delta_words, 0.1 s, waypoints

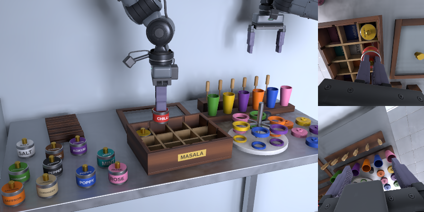R 376 262 1198, 0 100 0, 100 0 8, 94. L 6 355 892, 0 100 0, -7 0 100, 12. Base. Camera 479, 0 37 93, 100 0 0

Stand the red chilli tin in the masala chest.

R away 1 L down 3 away 1 ccw 2 close 12 B501500500
